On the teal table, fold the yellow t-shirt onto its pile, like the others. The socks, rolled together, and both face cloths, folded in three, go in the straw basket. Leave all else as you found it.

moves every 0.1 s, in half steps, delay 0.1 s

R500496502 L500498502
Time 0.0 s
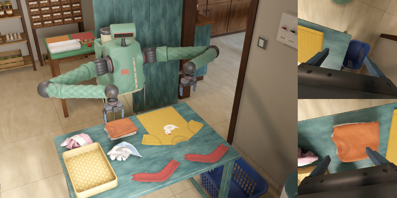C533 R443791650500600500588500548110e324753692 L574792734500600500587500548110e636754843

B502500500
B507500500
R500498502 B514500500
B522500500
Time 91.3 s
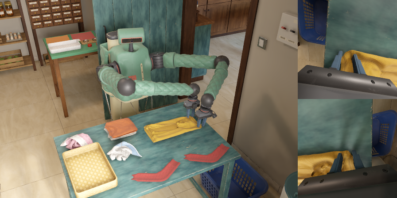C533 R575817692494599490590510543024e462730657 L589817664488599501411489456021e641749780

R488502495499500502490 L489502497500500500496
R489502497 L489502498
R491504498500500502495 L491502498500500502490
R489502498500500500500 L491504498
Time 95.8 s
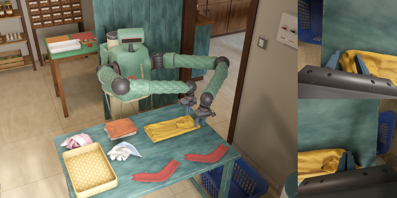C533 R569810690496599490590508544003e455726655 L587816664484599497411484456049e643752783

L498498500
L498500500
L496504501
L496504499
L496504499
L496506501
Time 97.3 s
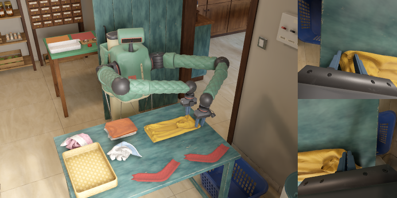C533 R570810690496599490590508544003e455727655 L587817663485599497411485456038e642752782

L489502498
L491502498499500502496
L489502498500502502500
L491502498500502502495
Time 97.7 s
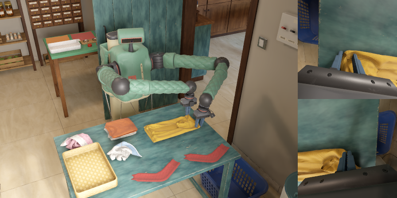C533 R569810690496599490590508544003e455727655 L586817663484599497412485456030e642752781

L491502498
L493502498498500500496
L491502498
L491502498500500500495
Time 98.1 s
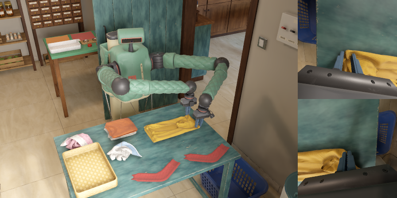C533 R569810690496599490590508544003e455727655 L585817663485599497411485456023e642752781

L491500498500500502500
L491500498500500502495
L491502498
L494502499498500500496
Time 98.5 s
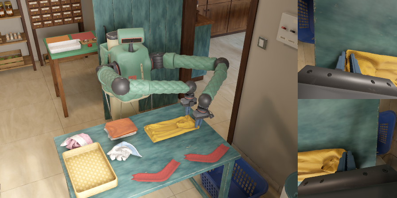C533 R569810690496599490590508544003e455727655 L584817662484599498412485456014e641753780

L494502499
L494502499500500500497
hold
L494502499500500500497
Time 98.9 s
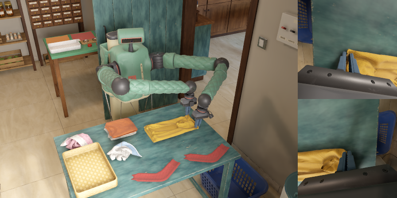C533 R569810690496599490590508544003e455726655 L583817662484599497412484456009e641753779

L494502499
L494502499
hold
hold
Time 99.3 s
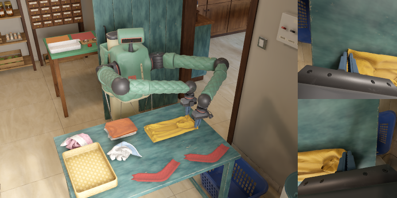C533 R569810690496599490590508544003e455727655 L582817661483599497412484456006e641753779

L498502500500500498490
hold
hold
hold
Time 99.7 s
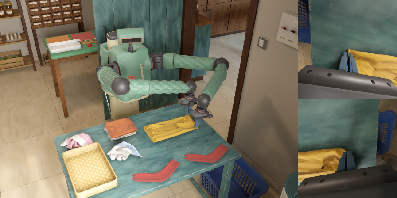C533 R569810690496599490590508544003e455727655 L582817661484599497411484456004e641753779

hold
hold
L498500500
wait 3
R498496500 L498498500502500500500
R498494500 L498492500
R496492501500500498500 L498486500501500498500
R496492501 L496482501501500496500
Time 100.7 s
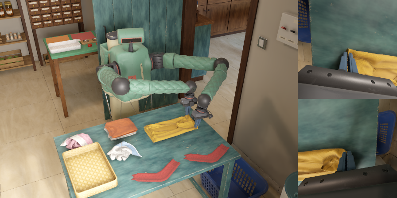C533 R570810690496599490590508544003e455726655 L582816661484599498411484456004e641753779

R494490499501500498500 L494476499503500495500
R494490499501500498500 L491472498503500495500
R491488498501500496500 L491470496504500493500
R489484498501500496500 L489468497504500493500
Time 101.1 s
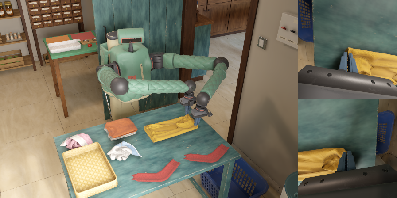C533 R569808689498600491590506544003e453726655 L581812661487599500411488456004e640750777

R486480495503500495500 L484466496504500491500
R482476494505500495500 L482466492506502490500e477478464
R477474491504500493500 L477466491508502490500e471472458
R473474490504500491500 L474468488506500490500
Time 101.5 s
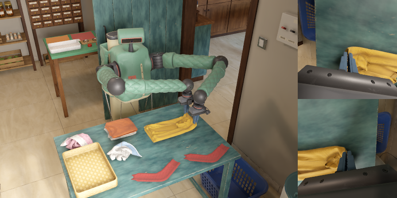C533 R566804688501600493590502544003e448726653 L578806659493600504410495456004e637745773

R470474489504500491500 L470472489506500490500
R469476489504500493500 L470474489506502490500
R469480489504500493500 L470478489506502490500
R469484489504500493500 L468484487506500490500
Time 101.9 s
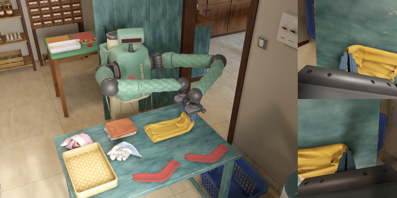C533 R559799685508600496590495544003e436726650 L572800656501600508410504457004e630739764

R466488488506500492500 L466486486504500491500
R464488486506500492500e450516488 L463486484504500491500
R463488484504500491500 L464486486504502491500
R462488487504500491500 L462486487504502491500e460486454
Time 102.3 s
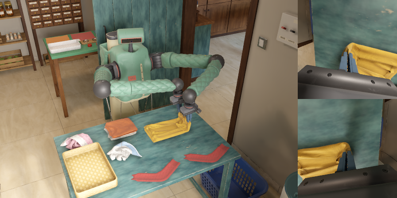C533 R554797682513599500589489544003e427727649 L566798653506599512410511457004e626736759

R461492485504502493500 L464488486504500491500
R462492487504502493500 L463490484504500493500
R461492485504500493500 L461494485504502493500
R461494485504500493500 L464494486502502493500
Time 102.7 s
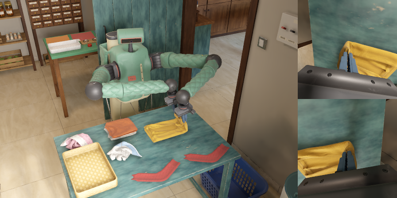C533 R546796679519598502589482542003e416729647 L559796650512598515411517458004e619733751

R464496486502500493500 L464496486502500493500
R464496488503500495500e454518497 L466496488503500495500e461500460
R464498486503500495500e456518498 L464498488503500495500
R464498486503500495500e454520499 L466496486501500496500
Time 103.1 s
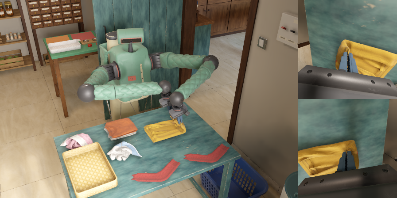C533 R538796676523597505588477542003e404733646 L551796647516597517411522459004e612731744

R464500486503500495500 L466500486501500496500
R464502486503500495500 L466500488503502495500
R464502486 L466500488
R464500486501500498500 L464500486503500495500
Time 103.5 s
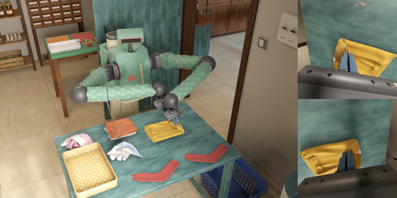C533 R530796672526596507587473541003e393736647 L543796643520596519412526460004e605730738

R464500486501500496500 L464502488
R464502488503500495500 L464502488501500496500e461510466
R466502488503500495500 L467502490501502496500e459506467
R466502486 L466502488503502495500e456510465
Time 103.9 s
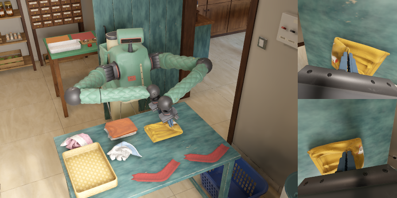C533 R521797668530595509586470541003e380740648 L535797640523595520413529461004e596730731

R464504486503500495500 L468504487e456512465
R464508488e459520508 L468508487503500495500
R466510488503502495500 L469510489
R466512488503502495500 L467512490501502496500
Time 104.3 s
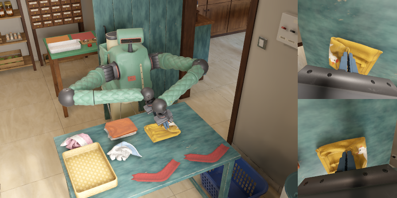C533 R515799665532594510585467540003e373743650 L529799637526594522413533462004e591730727

R466516488503500495500 L469516489501502496500
R466518488501500496500 L469516489503500495500
R469518489501500496500 L470518489503500495500
R473518490503500497500 L473518492503502495500
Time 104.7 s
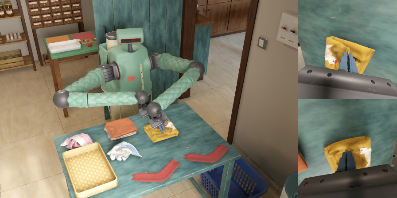C533 R506803662536593511584463539003e361748653 L521804634529593524414536463004e582733721

R477516491503500497500 L478518493
R480516493 L482516494501500498500
R483514496501500498500e481514507 L484516496501500498500e466516479
R485514498501500498500 L487514497e469514481
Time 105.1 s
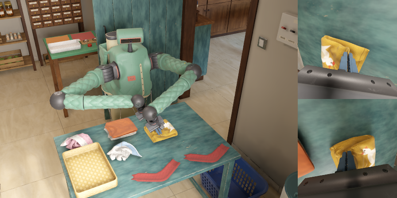C533 R502807660537592513584461539003e357751654 L517807632531592525415538464004e578736718

R489510497 L489512498500500498500e475518483
R491510498500500498500 L491510498500500498500
R494506499 L494508499
R496504501 L496504501
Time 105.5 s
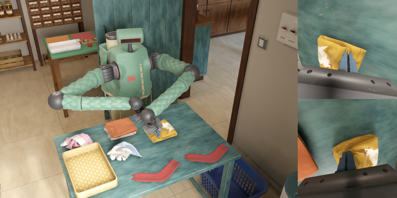C533 R500810659539591514583459538003e354753656 L515810631532591525415540464004e575736716

R498500500
L500498502502500500500
hold
hold
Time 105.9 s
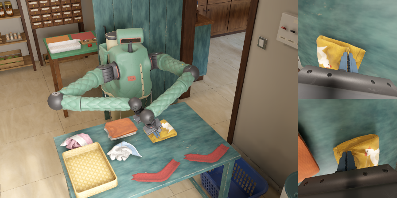C533 R499810658539591513583459538003e353753656 L515811631532591526415540465004e574737716

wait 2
R503496505 L503496503
L505496505
R503496505
hold
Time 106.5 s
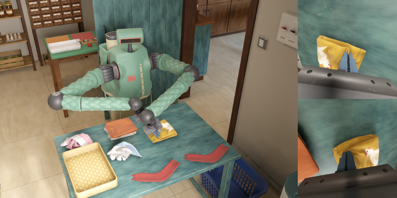C533 R500810659539591513583459538003e353753656 L515811631532591526415540465004e574737716

hold
hold
R498500500502500500500 L499500502
R496504499502500500511 L496504501498500500510
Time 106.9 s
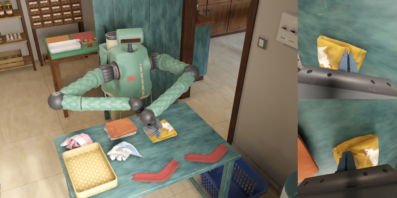C533 R500810659539591514583459538003e353753656 L515811631532591526415540465004e574737716

R494504499 L494502499
R494500499500500500521 L493498498500500500520
R491496498 L491496498
R487494497 L487496497
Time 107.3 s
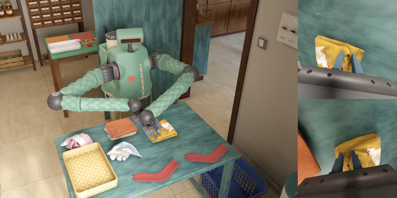C533 R498811658539591514583459538024e352754657 L514812630532591526415540464024e573738715

R480496495 L480496495
R475498492 L473496492
R468498487 L469498489
R466498486 L466498488500500498503e452514479
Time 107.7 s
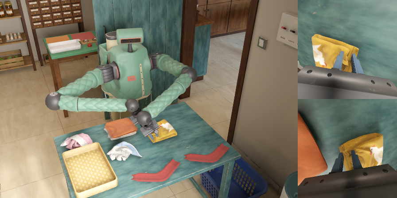C533 R494811656539591514583458538024e348755659 L509812628532591526415540465024e570739713

R468494487 L468494487e452512481
R470490489498500500506 L470488489500500500506e454510482
R478480493 L478480493
R487472497498500500508 L485472498
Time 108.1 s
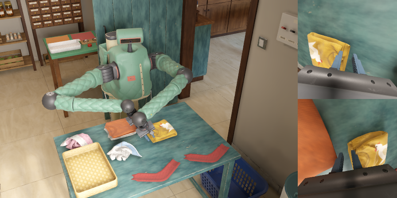C533 R487810653539591514583459538030e342756662 L503811625533591526416540465030e563739711

R496468501499500504500e506484499 L496468501497500503500
R505468503496500507505e520478491 L505470503494500508506
R514464507491500515500 L514466507493498512500
R519458512490500517503 L517456510492498516504
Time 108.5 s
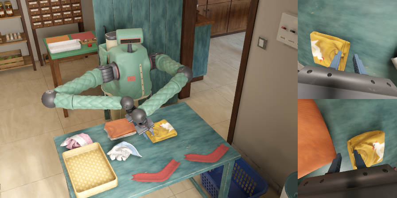C533 R487804653536593512584462539037e342753663 L502805625530593524414537463036e563737711

R524460513490500519500 L522458513490498519500
R526468514490500519503 L524466515490498517503e546498520
R533476517492500516500 L529476516491498515500e546504520
R535482518491500515500 L533480517491500515500e548506521
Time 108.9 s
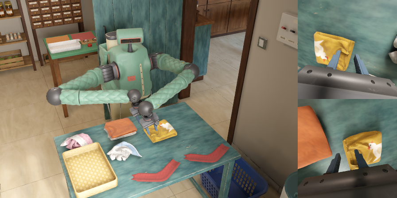C533 R492797655522597505588478541043e355744657 L507797628517597517411522460043e577734718

R540486521493500512500 L540486519493500514500
R545488524494500510504 L542488521495500514505
R547490525494500510500 L545488524495500512500
R549490525495500512500e577476479 L547488523495498512500e552514528
